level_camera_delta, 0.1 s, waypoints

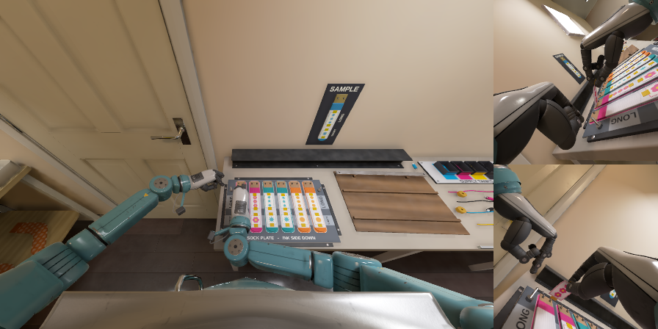R -25 540 327, 1 64 77, 12 -77 63, 0, tips 15 41 124, 17 52 125, 7 44 66. L -102 565 371, 49 83 28, -72 56 -41, 0, tips 21 -44 80, 17 -47 124, 6 -43 75. Base. Head 0 50. Camera 628, 0 77 64, 100 0 0

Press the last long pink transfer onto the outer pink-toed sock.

R501521488499499500500t501504499i500495498m500500500 L525508504493500512501t500500500i500499500m500500500 B500500500 E495495
